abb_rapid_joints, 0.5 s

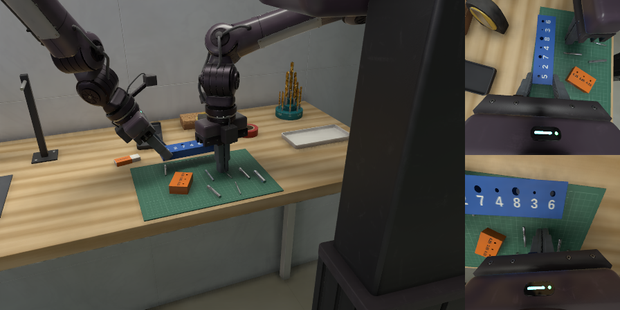R joints 51 -8 -94 58 -69 -33 135, 360 107 815, 0 0 -100, 28 -96 0, 1. L joints 74 60 -127 92 -17 19 -140, 410 236 852, 8 -57 -82, -99 -14 0, 40. Torso joints 870. Base. Camera -388 287 1239, 86 -23 -46, -27 -96 -1
T_ROB_R: MoveAbsJ [51.3,-7.7,-94.3,58.3,-68.9,-33.0,134.9], vmax, fine, tool0;
T_ROB_R: g_MoveTo 1.3;
T_ROB_L: MoveAbsJ [74.2,60.2,-127.2,91.5,-17.5,18.7,-140.4], vmax, fine, tool0;
T_ROB_L: g_MoveTo 39.6;
Set_torso [870.4];
Set_base [0.0,0.0,0.0];

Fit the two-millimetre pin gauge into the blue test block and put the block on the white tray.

T_ROB_R: MoveAbsJ [52.2,-6.4,-93.8,61.7,-70.3,-33.2,137.3], vmax, fine, tool0;
T_ROB_R: g_MoveTo 0.0;
T_ROB_L: MoveAbsJ [74.2,60.2,-127.2,91.5,-17.4,18.7,-140.4], vmax, fine, tool0;
T_ROB_L: g_MoveTo 29.9;
